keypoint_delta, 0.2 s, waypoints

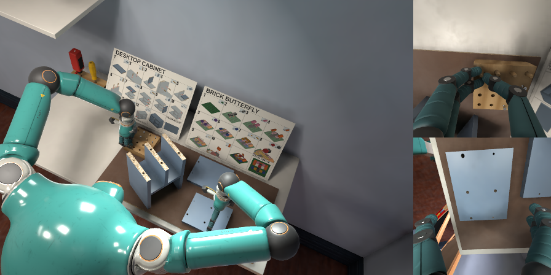R 203 1184 509, 0 100 0, 40 0 91, 126, tips 0 -87 138, 12 86 139, -12 86 139. L -179 1222 826, 0 100 0, 40 0 92, 0, tips 0 8 145, 12 -9 147, -12 -3 145. Base. Camera 1284, 11 80 58, 99 -13 0

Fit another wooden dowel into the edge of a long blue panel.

Rt500500500i500499500m500500500 L500489500t500495498i500507497m500500500 B500500500
